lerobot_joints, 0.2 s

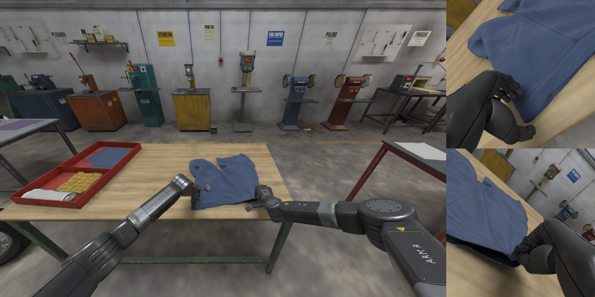R joints 70 34 -113 78 -6 -42 111, 615 -190 846, 41 0 -91, 91 5 41, 0, tips 10 50 122, 22 48 125, 2 54 128, -13 47 122, -28 49 109. L joints 48 20 -52 68 32 -66 33, 584 137 845, -14 0 -99, -99 9 14, 57, tips 15 -11 124, 21 -83 125, 4 -83 125, -12 -83 122, -28 -86 109. Torso joints 383. Base. Camera 83 -1 1497, 84 -1 -54, -1 -100 0
{"right_j1.pos": 70.4, "right_j2.pos": 33.7, "right_j3.pos": -112.9, "right_j4.pos": 78.3, "right_j5.pos": -6.4, "right_j6.pos": -42.1, "right_j7.pos": 111.2, "right_grip.pos": 0, "right_thumb_x.pos": 10.5, "right_thumb_y.pos": 49.7, "right_thumb_z.pos": 121.9, "right_index_x.pos": 22.0, "right_index_y.pos": 47.7, "right_index_z.pos": 124.8, "right_middle_x.pos": 1.9, "right_middle_y.pos": 54.4, "right_middle_z.pos": 128.3, "right_ring_x.pos": -12.9, "right_ring_y.pos": 47.2, "right_ring_z.pos": 121.6, "right_little_x.pos": -27.6, "right_little_y.pos": 49.0, "right_little_z.pos": 109.4, "left_j1.pos": 47.5, "left_j2.pos": 19.8, "left_j3.pos": -52.0, "left_j4.pos": 68.2, "left_j5.pos": 31.6, "left_j6.pos": -65.8, "left_j7.pos": 32.6, "left_grip.pos": 59, "left_thumb_x.pos": 14.7, "left_thumb_y.pos": -11.1, "left_thumb_z.pos": 124.4, "left_index_x.pos": 20.6, "left_index_y.pos": -82.9, "left_index_z.pos": 125.1, "left_middle_x.pos": 4.0, "left_middle_y.pos": -82.9, "left_middle_z.pos": 125.0, "left_ring_x.pos": -12.4, "left_ring_y.pos": -83.0, "left_ring_z.pos": 121.7, "left_little_x.pos": -27.5, "left_little_y.pos": -85.8, "left_little_z.pos": 109.2, "t1.pos": 383.5, "forward.pos": 0.0, "left.pos": 0.0, "turn_left.pos": 0.0}

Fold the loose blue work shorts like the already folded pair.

{"right_j1.pos": 70.5, "right_j2.pos": 33.7, "right_j3.pos": -112.8, "right_j4.pos": 78.2, "right_j5.pos": -6.3, "right_j6.pos": -42.0, "right_j7.pos": 111.2, "right_grip.pos": 0, "right_thumb_x.pos": 20.9, "right_thumb_y.pos": 84.0, "right_thumb_z.pos": 99.8, "right_index_x.pos": 18.2, "right_index_y.pos": 25.2, "right_index_z.pos": 112.9, "right_middle_x.pos": 5.2, "right_middle_y.pos": 35.5, "right_middle_z.pos": 118.2, "right_ring_x.pos": -12.8, "right_ring_y.pos": 48.0, "right_ring_z.pos": 121.7, "right_little_x.pos": -27.6, "right_little_y.pos": 48.9, "right_little_z.pos": 109.4, "left_j1.pos": 47.6, "left_j2.pos": 19.8, "left_j3.pos": -52.0, "left_j4.pos": 68.1, "left_j5.pos": 31.6, "left_j6.pos": -65.7, "left_j7.pos": 32.5, "left_grip.pos": 59, "left_thumb_x.pos": 14.8, "left_thumb_y.pos": -10.8, "left_thumb_z.pos": 124.4, "left_index_x.pos": 20.6, "left_index_y.pos": -83.0, "left_index_z.pos": 125.1, "left_middle_x.pos": 4.1, "left_middle_y.pos": -83.0, "left_middle_z.pos": 124.9, "left_ring_x.pos": -12.3, "left_ring_y.pos": -83.1, "left_ring_z.pos": 121.7, "left_little_x.pos": -27.4, "left_little_y.pos": -85.9, "left_little_z.pos": 109.1, "t1.pos": 383.5, "forward.pos": 0.0, "left.pos": 0.0, "turn_left.pos": 0.0}
